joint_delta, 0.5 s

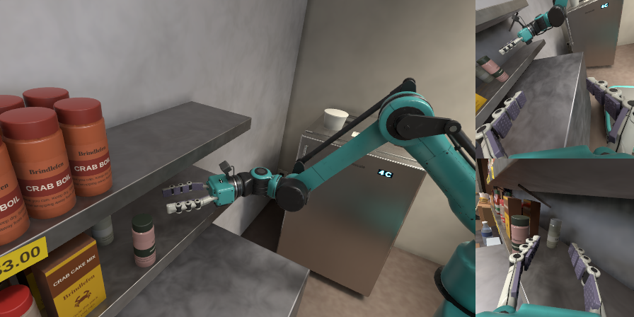R joints -5 52 143 85 47 96, 764 67 97, 62 78 -7, 78 -63 -4, 62. L joints 50 31 160 66 109 71, 399 272 61, 45 -81 -38, -89 -41 -17, 116. Torso joints 23. Camera 352 526 549, 40 -79 -46, -87 -49 9

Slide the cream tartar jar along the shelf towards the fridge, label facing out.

R466629418556501438500 L500500501501501500500
